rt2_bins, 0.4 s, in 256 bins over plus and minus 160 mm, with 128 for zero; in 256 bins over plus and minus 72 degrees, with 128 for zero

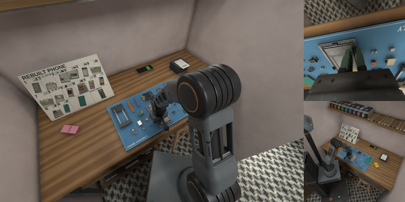R 365 199 36, 0 -1 -100, -65 76 -1, 14. Base. Head 10 53. Camera 13 179 695, 60 10 -80, 17 -99 0

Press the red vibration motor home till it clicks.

0 128 127 135 128 128 128 169 128 128 128 128 128
